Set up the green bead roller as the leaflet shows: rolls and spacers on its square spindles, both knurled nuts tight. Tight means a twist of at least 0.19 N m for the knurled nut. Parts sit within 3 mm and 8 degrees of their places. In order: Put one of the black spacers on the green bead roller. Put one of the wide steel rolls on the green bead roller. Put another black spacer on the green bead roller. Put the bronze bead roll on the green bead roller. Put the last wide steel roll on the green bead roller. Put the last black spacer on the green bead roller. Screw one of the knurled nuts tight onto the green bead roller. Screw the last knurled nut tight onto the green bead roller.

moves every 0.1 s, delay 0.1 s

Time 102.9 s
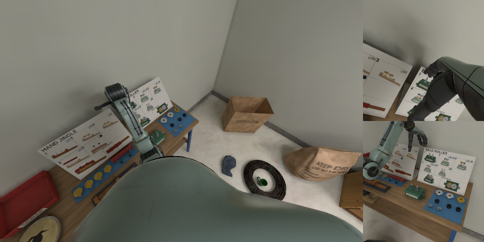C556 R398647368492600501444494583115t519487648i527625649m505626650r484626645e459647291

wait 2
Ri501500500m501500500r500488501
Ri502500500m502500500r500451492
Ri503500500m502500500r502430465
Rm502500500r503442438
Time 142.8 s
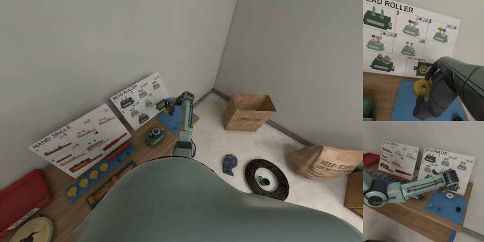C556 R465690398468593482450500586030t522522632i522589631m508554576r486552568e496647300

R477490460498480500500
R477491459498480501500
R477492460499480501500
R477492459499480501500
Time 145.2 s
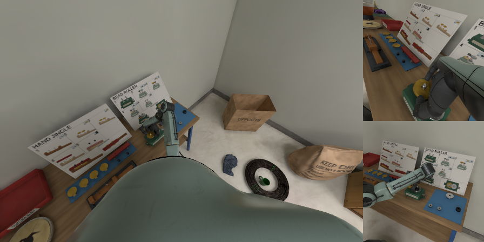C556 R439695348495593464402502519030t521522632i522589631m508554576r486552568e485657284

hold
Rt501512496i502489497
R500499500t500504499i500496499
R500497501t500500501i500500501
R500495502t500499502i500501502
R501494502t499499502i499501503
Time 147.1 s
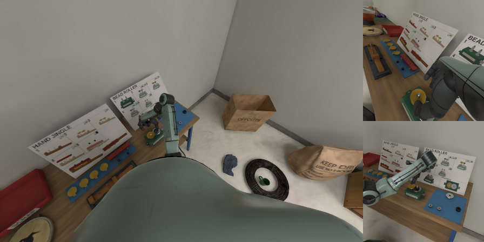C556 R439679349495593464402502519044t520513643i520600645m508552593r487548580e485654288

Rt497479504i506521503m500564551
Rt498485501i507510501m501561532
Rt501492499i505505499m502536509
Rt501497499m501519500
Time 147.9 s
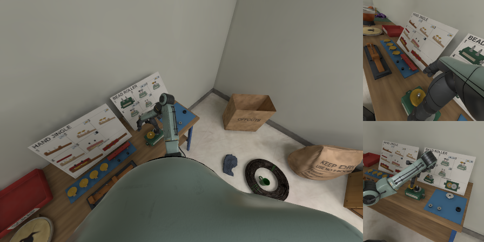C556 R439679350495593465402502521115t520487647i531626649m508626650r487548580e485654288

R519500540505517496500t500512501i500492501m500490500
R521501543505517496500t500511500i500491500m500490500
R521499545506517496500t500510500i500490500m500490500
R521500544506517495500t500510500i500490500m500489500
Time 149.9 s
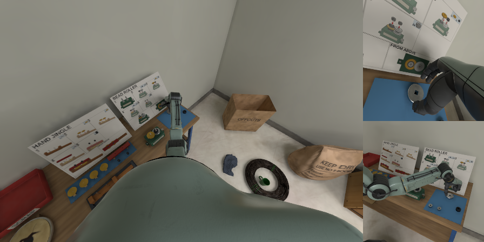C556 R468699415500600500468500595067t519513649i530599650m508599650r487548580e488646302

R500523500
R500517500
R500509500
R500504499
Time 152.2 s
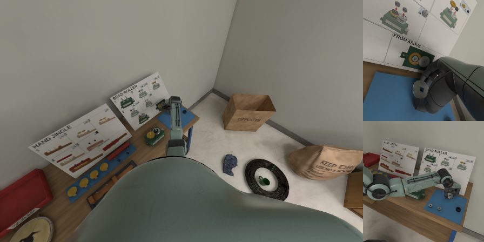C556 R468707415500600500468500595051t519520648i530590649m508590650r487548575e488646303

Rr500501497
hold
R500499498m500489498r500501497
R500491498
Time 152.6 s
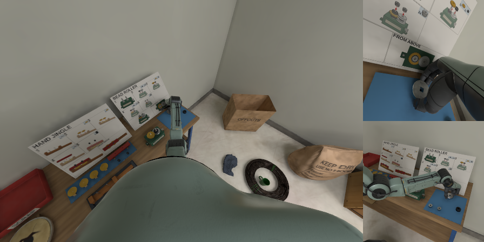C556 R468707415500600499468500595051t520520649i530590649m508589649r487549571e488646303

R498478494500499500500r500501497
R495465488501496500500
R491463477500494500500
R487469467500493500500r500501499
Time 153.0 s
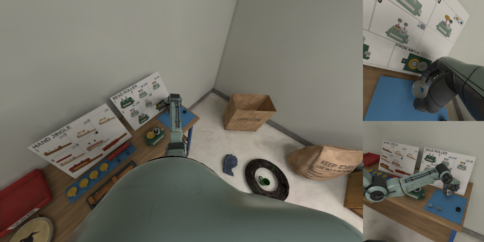C556 R467697410500600500465500594051t520520649i530590650m508589650r486550568e488648299

R485476461499493500500
R484480458499493500500
R483482456499493500500
R483483455499493500500
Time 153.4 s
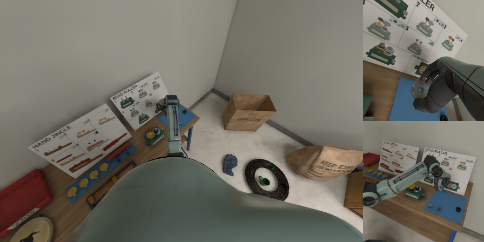C556 R461686393500600501455499589051t520520649i530590650m508589650r486551567e487655288

R483484456499493500500
R483486456498492500500
R483489455498492500500
R483493455498493500500
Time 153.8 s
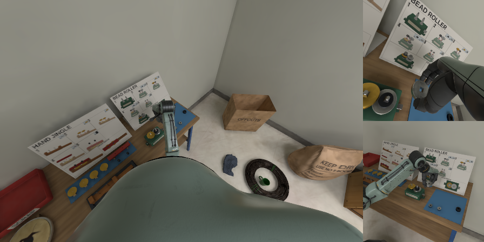C556 R453680374500600501446499584051t520520649i530590650m508589650r486551567e486660276

R485498459499494500500
R488504467499494500500
R492506479499495500500
hold
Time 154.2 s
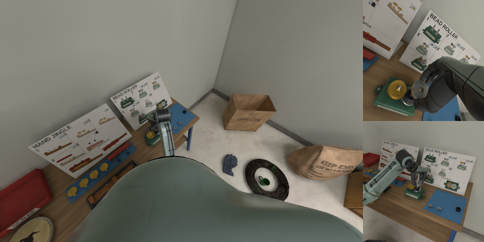C556 R447680358501600501438500579051t520520649i531590650m508589650r486551567e486664264

hold
hold
R500499499
R500501499
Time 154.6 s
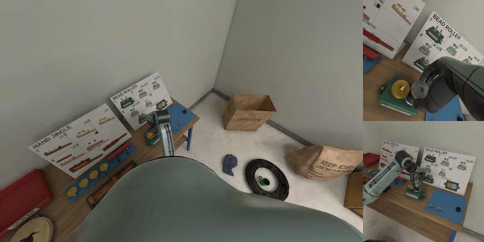C556 R447681357501600500438500578051t520520649i530590650m508589650r486551567e486664263

R501506499500499499500
R501511499
R501513499
R500513499
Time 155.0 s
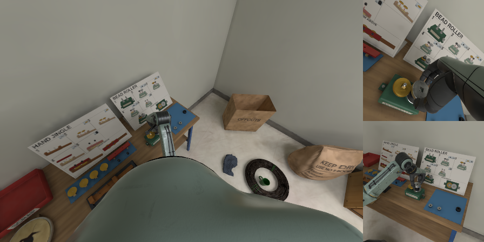C556 R447684357502600500437501578051t520520649i530590650m508589650r486551567e487664262

R500511500501500500500
R500507500
hold
hold
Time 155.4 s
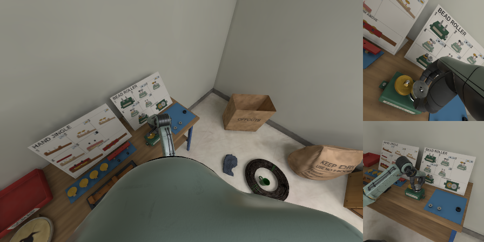C556 R447688357502600501437500578050t520520649i530590650m508589650r486551567e487665259

R500501499t500515498i500494500m500491498
R500502499t500505500i500498500m500497500
R500501500t500499500i500501500m500501500
R500499500
R501488500i500501500m500501500
R503477503t500499500i500501500
R514477515500499500500t500497500i500503500m500504500r500499502
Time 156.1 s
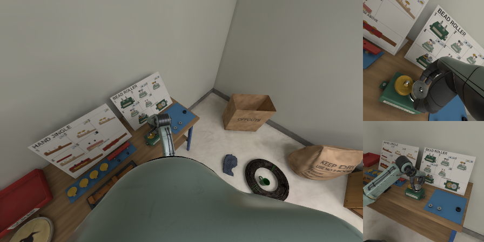C556 R447686357502600501437500578054t520518649i531592650m508591650r486551567e487665260

R526485528499498500500t500494500i500507500m500508499r500498506
R533493536499498500500m500508499r500499506
R536498538500498500500t500497500i500504500r500499507
R537499538500498500500m500501500r500499506
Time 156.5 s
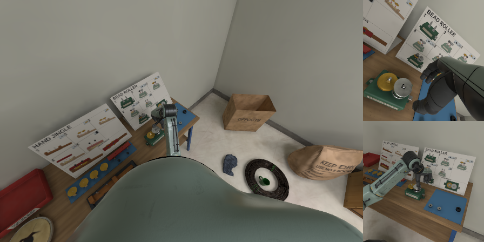C556 R457679367501600500435501576065t519513649i531598650m508598650r487550573e488662272

R537499538500498500500r500499505
R536499538500498500500
R536500538501498500500
R536501539501498500500r500500501
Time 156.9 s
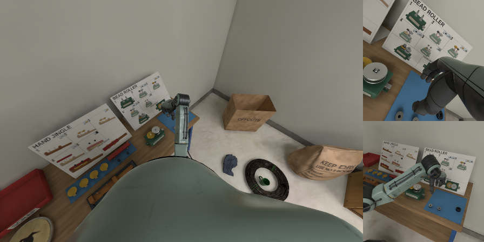C556 R473679384501600499432501574067t519512649i531599650m508599650r487548579e494655287

R536502538500498500500
R535506536500498500500
R533511534501498500500
R528518530
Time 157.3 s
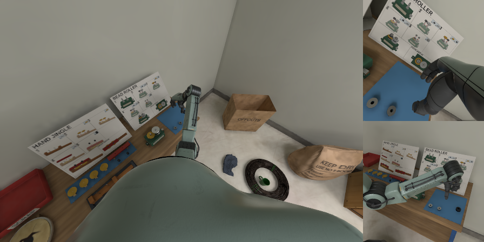C556 R489681401500600499430501571067t519512649i531599650m508599650r487548580e501646302

R523524525501499499500
R518529519501498499500
R511532512501498500500
R505529505501499500500
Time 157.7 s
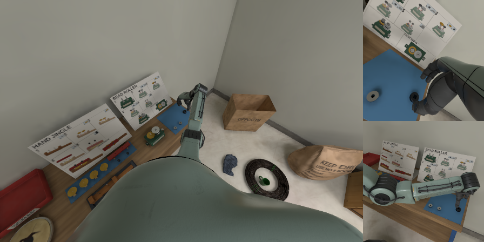C556 R500691412500600498428501569067t519512649i531599650m508599650r487549580e507636312

R501516501
hold
hold
R499500500
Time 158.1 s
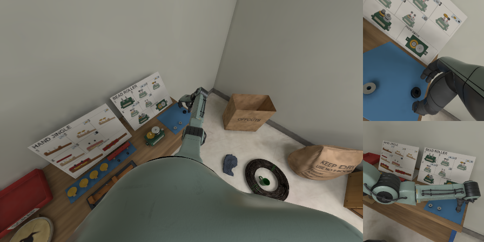C556 R501698413500600499427501568067t519512649i531599650m508599650r487548580e508634313

R499502500t500503500i500497500m500497500
R499505501500499500500t500507500i500493500m500493500
R500508500t500510500i500490500m500491500
R500508500t500509500i500495500m500495500
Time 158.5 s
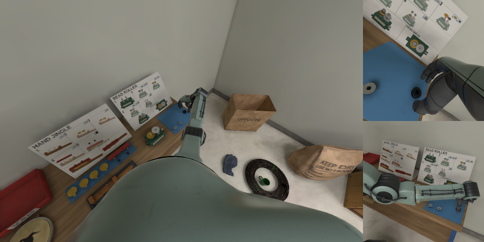C556 R501699414500600499426501568061t520515649i531596650m508596650r487548580e508633314

R500508500t500503500i500495500m500495500
R500508501t500503500
R500508500501499499500m500498500r500500499
R499508500t499500500r500499500
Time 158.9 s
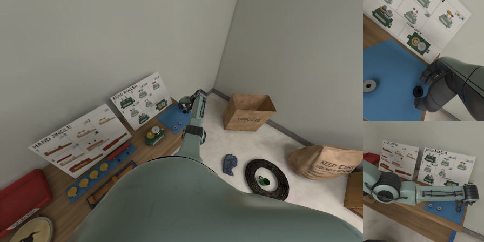C556 R501703414500600499426501568046t520523649i531588650m508588650r487548580e508632315

R499509500500500500500t500501500r500499500
R500508500r500500501
R501506499r500501500
R500503500
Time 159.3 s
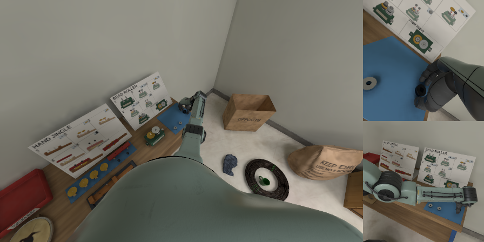C556 R501707414501600499426501567044t519524649i531587650m508588650r487548580e508632315

hold
hold
Rt500502500i500499500m500499500
Rt500505500i500495500m500495500
hold
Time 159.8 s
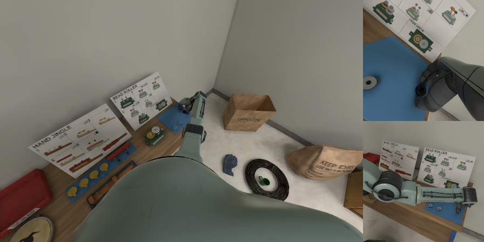C556 R501707414500600500426501567044t520524649i531587650m508588650r487549580e508631316

R500503499t500506500i500495500m500495500
Rt500506500i500495500m500495500
Rt500506500i500495500m500495500
Rt500507499i500495500m500495500
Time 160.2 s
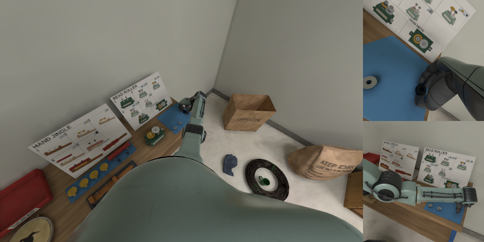C556 R501707414501600500426501567035t520527649i531581650m508581650r487549580e508632316

Rt500508499i500495500m500495500
Ri500495500m500495500
Rt500505499i499498499m500499499
Rt500511497i499496498m500497498r500500498
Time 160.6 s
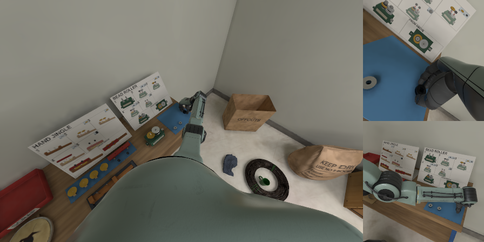C556 R501707414501600500426501567027t520530649i531576650m508576650r487549580e508631316

Rt501518496i499494498m500494497r500500496
Rt501519495i499492498m500493497
Rm500493497r500500496
Rr500500497
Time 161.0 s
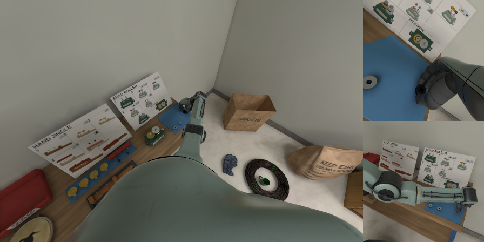C556 R501707414501600500426501567026t519531649i531576650m508576649r487549576e508632316

Rm499492498r500500497
Rt502518496r500501497
R499502500
R499495499m500492497r500501497
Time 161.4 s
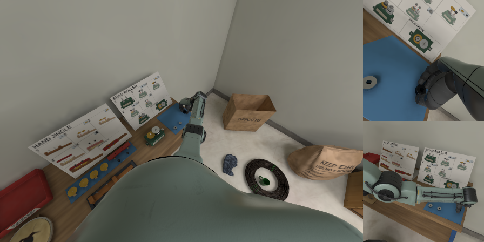C556 R501707414501600500426501567025t520532649i531576650m508576650r487549572e508632316

R497485498
R493476494i498491498r500501497
R489472488500501500500
R485473483
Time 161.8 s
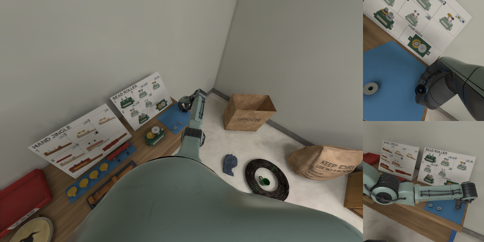C556 R499700412501600500426501567025t520532649i531577650m508576650r487551568e507635312

R479479477500501500500
R473485472
R469489468499501500500
R466489465
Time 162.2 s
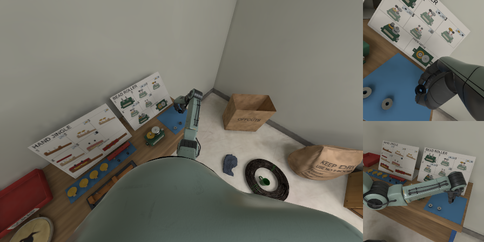C556 R489691401501600501427500569025t520532649i531577650m508576650r487551568e502646301

R465489463499501501500
R464489463499502501500
R465490463
R464490462499501500500
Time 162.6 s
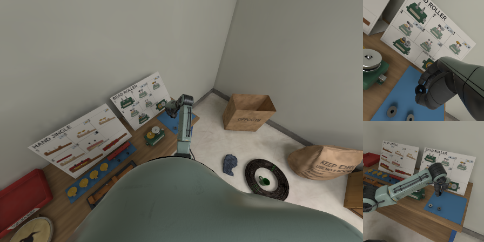C556 R474686385501600501429500570025t520532649i531577650m508576650r487551568e495655288

R464489463499501500500
R464489463
R465490463499501501500
R465492463
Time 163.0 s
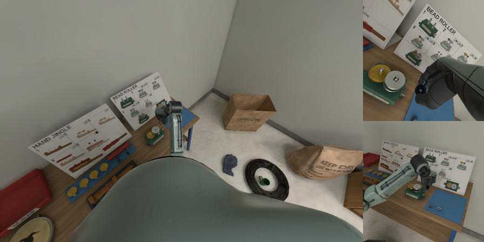C556 R459681369501600501430500571025t520532649i531577650m508576650r487551568e490660275

R465494463499501500500
R465496464499502500500
R470501469
R478506476
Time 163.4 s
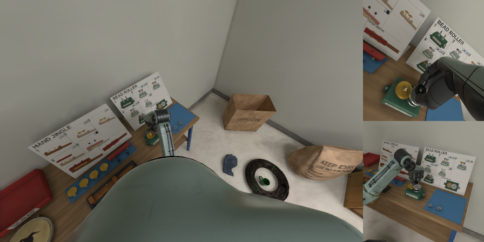C556 R443679353501600500432500573025t520532649i531577650m508576650r487551568e486664263

R488506486t500517496i499491497r500501499
R496502496
hold
hold
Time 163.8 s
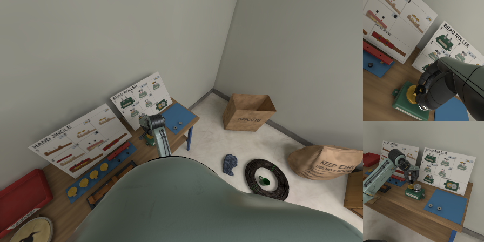C556 R439681348501600500432501573025t519532649i531576650m508576650r486552567e486665258

R500504500500502500500
R500509500501504500500
R500513500
R500514500
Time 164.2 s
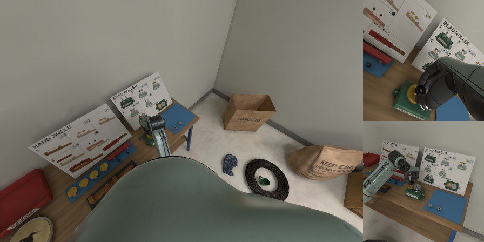C556 R439683348501600500435500576025t519531649i531576650m508576650r486552567e486665256

R500513500
R500510500t502518495
R500505500
hold
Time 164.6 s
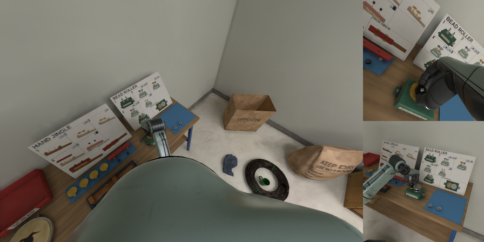C556 R439688348501600500435500576025t519531649i531576650m508576650r486552567e487666254

hold
R500502500t502513497i499494498m500494497
Rt501504499i500498499m500498499
R500501500t499500500i500501500m500501500
R500499500t500499500
R500489500i500501500m500501500
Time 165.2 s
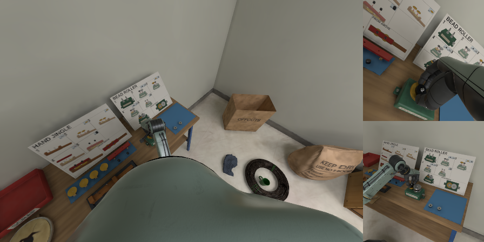C556 R439688348501600501435500576028t519530649i531577650m508577650r486552567e487666254

R503479501t500499500i500501500m500501500
R515478508500498500500t500498500i500504500m500504500r500499501
R528483515499496500500t500495500i500507500m500508500r500498506
R537490520499495500500t500494500i500509500m500509500r500497509
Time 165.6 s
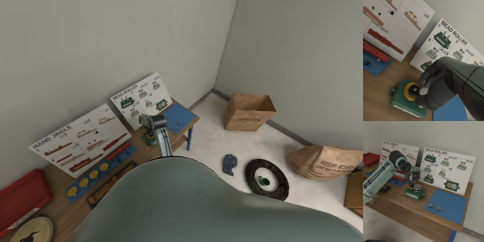C556 R443681351501600501433500574032t519528649i531580650m508580650r487551568e487665257

R542497523500495500500t501497500m500506500r500498509
R544501523500495500500r500499506
R543502522499495500500
R542506522500495500500r500500502
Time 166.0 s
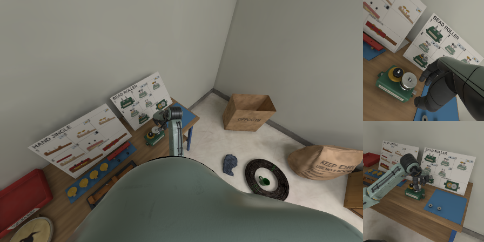C556 R461680360500600500427500569044t520524649i531588650m508588650r487548578e490663266

R540512522500495499500
R535523519500495499500
R529531515500495500500
R519533509500495500500
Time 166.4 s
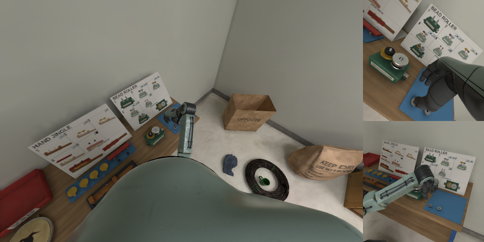C556 R478687369500600500422500562044t520524649i531588650m508588650r487548579e495661274

R509531504500496499500
R502519501501497499500
R500506500
hold
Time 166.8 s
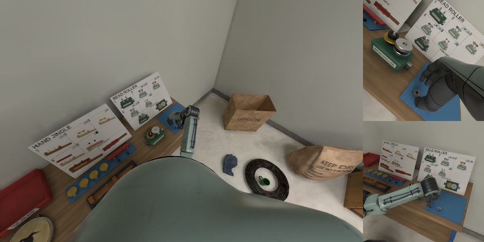C556 R482698371500600500418500558044t520524649i531588650m508588650r487548579e497660275

hold
R500506500t500502500i499498500m500498500
R500512500i499500500m500499500
R500515500t500506499i499497500m500497499r500500499
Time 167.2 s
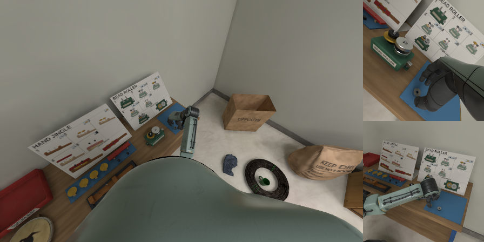C556 R482699371500600500418500558042t520525649i531587650m508587650r487548579e497660275

R500515500t500501500i500499500m500499500r500500501
R500514500t500502500m500499500
R500512500t500507499i500497500m500496500r500500498
R500507499t500501500i500499500m500499500r500500499
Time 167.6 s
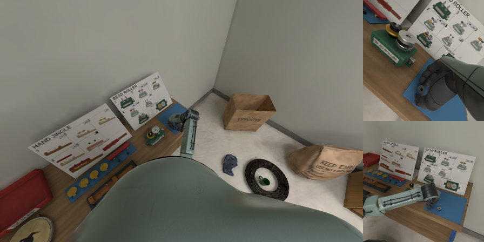C556 R482706371500600500418500558038t520529649i530586650m508585650r487548580e497661274

Rt500498500i500499500r500500501
R500500500r500500501
Rr500500501
Rt500500501i500499500m500499500
Rt500504500i500495500m500495500
